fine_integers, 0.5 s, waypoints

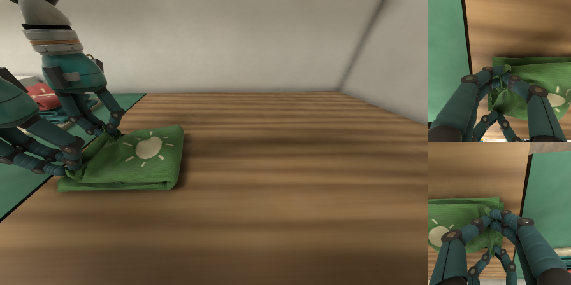R 362 255 41, 17 0 -99, -5 100 -1, 0, tips 0 -23 143, 12 -8 143, -12 -9 142. L 470 244 42, 3 -1 -100, 5 -100 2, 0, tips 0 11 145, 12 -2 147, -12 -2 146. Base. Head 0 36. Camera 193 0 205, 81 0 -58, 0 -100 0
36163,25462,4067,-778,29691,-62,0,0,-2283,14348,1151,-792,14291,-1152,-933,14211,46998,24371,4195,31249,763,453,0,0,1121,14470,1152,-161,14698,-1152,-218,14558,0,0,0,16,6206

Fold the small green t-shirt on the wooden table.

36153,25591,3941,-778,29683,-147,0,0,-2093,14287,1152,-895,14238,-1151,-942,14213,47047,24697,4094,31146,777,452,0,0,-1470,12937,1152,2107,13357,-1152,1696,13431,0,4,1,28,6196
